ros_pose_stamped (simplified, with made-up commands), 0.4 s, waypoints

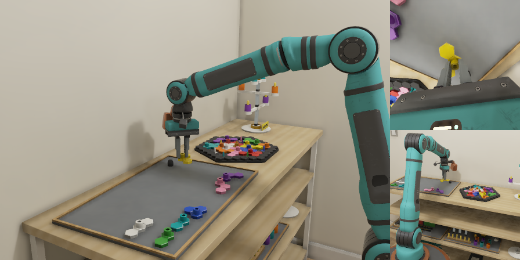R 719 -188 76, 0 0 -100, 88 48 0, 17. Camera 433 1058 511, 18 -95 -26, -98 -19 0
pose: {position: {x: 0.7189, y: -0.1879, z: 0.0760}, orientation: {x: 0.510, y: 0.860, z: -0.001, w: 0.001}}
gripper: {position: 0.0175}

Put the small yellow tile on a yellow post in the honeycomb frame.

pose: {position: {x: 0.6919, y: -0.2913, z: 0.0975}, orientation: {x: 0.294, y: 0.956, z: 0.001, w: 0.000}}
gripper: {position: 0.0000}
